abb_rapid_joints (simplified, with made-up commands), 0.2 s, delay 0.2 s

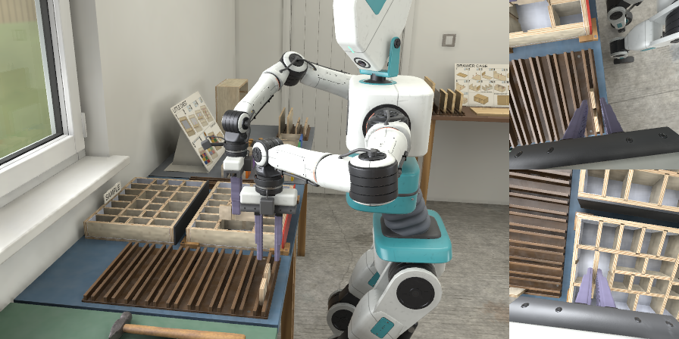R joints 112 -16 -124 67 -51 65 66, 445 110 93, 0 0 -100, 2 -100 0, 9. L joints 81 85 -87 131 -94 86 -42, 315 346 81, -1 0 -100, -100 -3 1, 30. Torso joints 329. Base. Camera 151 1437 666, 17 -93 -32, -98 -18 0
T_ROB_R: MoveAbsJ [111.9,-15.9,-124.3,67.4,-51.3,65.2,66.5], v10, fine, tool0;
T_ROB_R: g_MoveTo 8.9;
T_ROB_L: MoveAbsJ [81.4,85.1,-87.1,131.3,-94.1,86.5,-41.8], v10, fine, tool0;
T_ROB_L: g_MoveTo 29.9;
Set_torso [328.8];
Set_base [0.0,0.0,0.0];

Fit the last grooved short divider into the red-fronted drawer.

T_ROB_R: MoveAbsJ [112.0,-15.9,-124.3,67.4,-51.3,65.2,66.4], v10, fine, tool0;
T_ROB_R: g_MoveTo 0.4;
T_ROB_L: MoveAbsJ [79.7,85.1,-88.1,131.2,-96.3,84.2,-42.0], v40, fine, tool0;
